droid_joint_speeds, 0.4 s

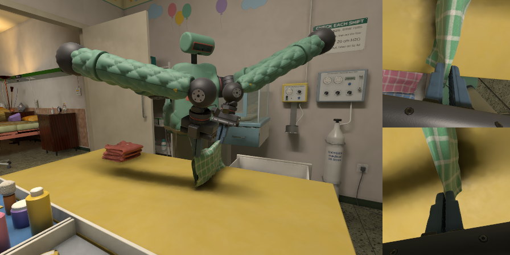R joints 103 39 -112 104 110 -83 -79, 712 -151 954, -28 -3 -96, 63 75 -21, 2. L joints 115 31 -122 130 96 -47 48, 553 -6 955, -1 -27 -96, -68 -70 20, 9. Torso joints 653. Base. Camera 1330 -298 1143, -97 20 -16, 21 98 -2

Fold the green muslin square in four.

[-0.04, -0.31, -0.09, -0.33, 0.15, -0.30, -0.08, 1.00, -0.25, 0.28, 0.10, -0.16, 0.43, 0.04, -0.68, 0.95, 0.000, 0.000, 0.000, -0.002]
